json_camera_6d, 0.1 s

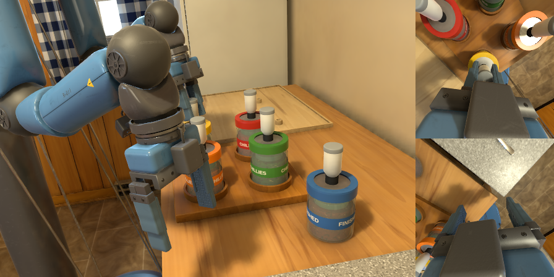R -32 110 476, 22 93 31, -57 38 -73, 94. L -33 -60 806, 31 93 20, -64 36 -68, 29. Base. Camera 410, -10 -91 -39
{"right": {"position": [-0.032, 0.110, 0.476], "rotation": [0.795, 0.015, -0.607, -0.566, 0.379, -0.732], "gripper": 0.094}, "left": {"position": [-0.033, -0.060, 0.806], "rotation": [0.703, -0.085, -0.706, -0.639, 0.360, -0.680], "gripper": 0.029}, "base": [0.000, 0.000, 0.000]}

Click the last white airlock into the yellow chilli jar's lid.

{"right": {"position": [-0.030, 0.111, 0.476], "rotation": [0.795, 0.017, -0.606, -0.566, 0.378, -0.732], "gripper": 0.094}, "left": {"position": [-0.033, -0.055, 0.810], "rotation": [0.710, -0.059, -0.701, -0.640, 0.361, -0.679], "gripper": 0.018}, "base": [0.000, 0.000, 0.000]}
